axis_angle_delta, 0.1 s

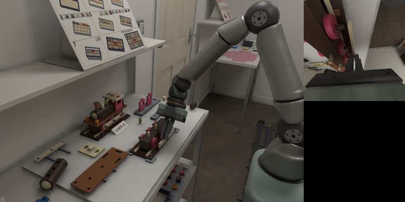R 465 101 68, 1 58 -82, -100 2 0, 5. Base. Camera 165 837 591, 40 -81 -43, -89 -46 4

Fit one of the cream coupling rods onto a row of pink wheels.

position: -0.1 0.0 -0.5; rotation: -0.05 -0.04 1.00 0.8; gripper: 0.0
